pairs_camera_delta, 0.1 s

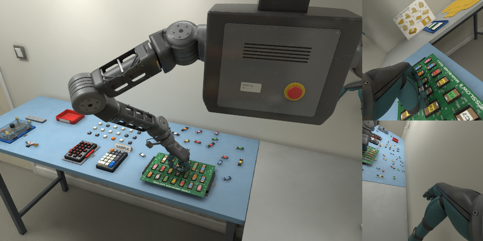R 687 -57 1066, 0 85 53, -60 -42 68, 96, tips 15 -12 123, 21 106 124, 4 106 125, -13 107 122. L -8 218 1125, -1 85 52, -94 -19 29, 4, tips 18 -33 106, 19 -60 108, 6 -44 66, -10 -41 59. Base. Camera 803, 1 -85 -52

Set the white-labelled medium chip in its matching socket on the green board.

L: position x=-1 y=+1 z=+1 rotation rx=+0.0 ry=-0.3 rz=-0.1 grip=-3 thumb thumb_x=+0 thumb_y=-1 thumb_z=-1 index index_x=+0 index_y=+3 index_z=-2 middle middle_x=+0 middle_y=+0 middle_z=+0 ring ring_x=+0 ring_y=+0 ring_z=+0
